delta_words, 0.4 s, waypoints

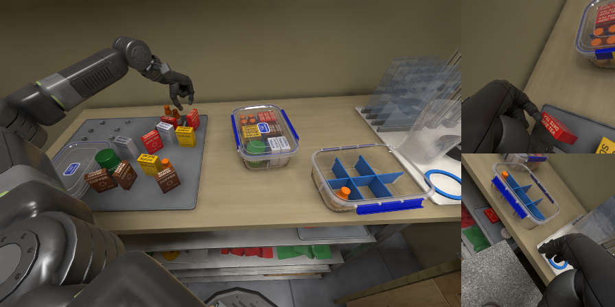R 568 316 55, 0 100 0, -44 0 90, 96, tips 15 -12 123, 21 106 124, 4 106 125, -13 107 122, -28 104 102. L -175 358 579, 1 100 0, -64 0 -77, 15, tips 15 -26 124, 15 -68 126, 6 -43 74, -10 -40 66, -22 -39 60. Base. Head 34 43. Camera 1338, -3 73 68, 100 4 0

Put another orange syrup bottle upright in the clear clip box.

R right 0t500500500i500500500 L left 87 down 10 away 66 ccw 13 close 1t500500500i500500500m500500500l501500500 B500500500
